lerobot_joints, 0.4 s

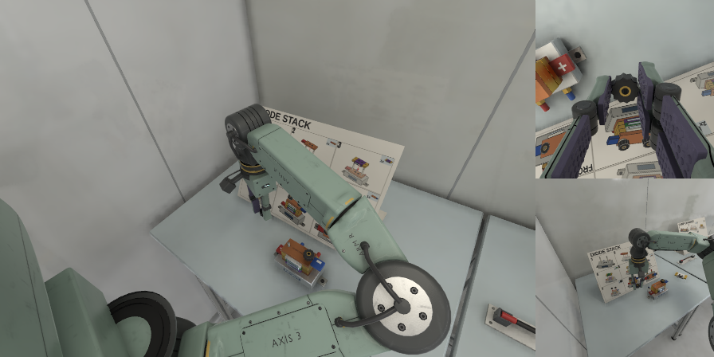R joints 43 105 -65 121 -64 101 -79, 567 136 114, 0 1 -100, 29 96 1, 24. Torso joints 602. Base. Camera 322 -221 612, 45 59 -67, 72 -68 -11
{"j1.pos": 42.9, "j2.pos": 105.5, "j3.pos": -65.5, "j4.pos": 121.0, "j5.pos": -63.8, "j6.pos": 101.3, "j7.pos": -79.1, "grip.pos": 20, "t1.pos": 602.2, "forward.pos": 0.0, "left.pos": 0.0, "turn_left.pos": 0.0}

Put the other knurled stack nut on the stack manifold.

{"j1.pos": 54.2, "j2.pos": 105.7, "j3.pos": -62.3, "j4.pos": 123.4, "j5.pos": -60.8, "j6.pos": 102.9, "j7.pos": -113.6, "grip.pos": 14, "t1.pos": 601.7, "forward.pos": 0.0, "left.pos": 0.0, "turn_left.pos": 0.0}
